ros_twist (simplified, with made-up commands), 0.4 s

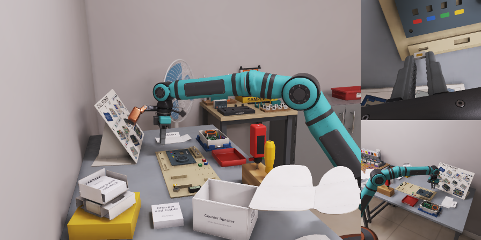R 749 -578 69, 10 -1 -99, 5 100 0, 15. Camera 998 720 515, -24 -94 -26, -96 26 -4

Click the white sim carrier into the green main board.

twist: {linear: {x: -0.245, y: -0.024, z: 0.010}, angular: {x: 0.00, y: -0.01, z: -0.02}}
gripper: {position: 0.000}
